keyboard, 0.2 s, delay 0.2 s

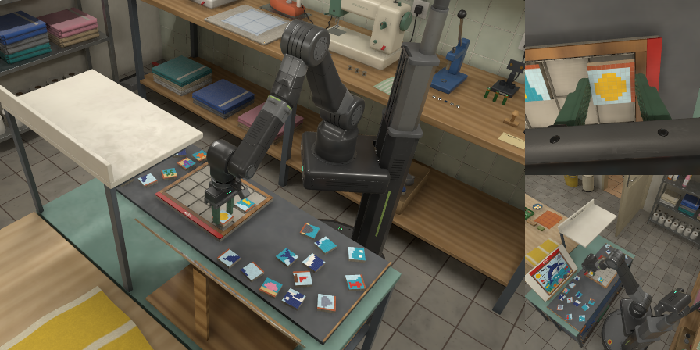R -57 1021 1049, 0 100 0, -64 0 -77, 47. Base. Camera 1081, 4 63 77, 100 -6 0

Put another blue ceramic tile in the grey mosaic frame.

> f8 x10
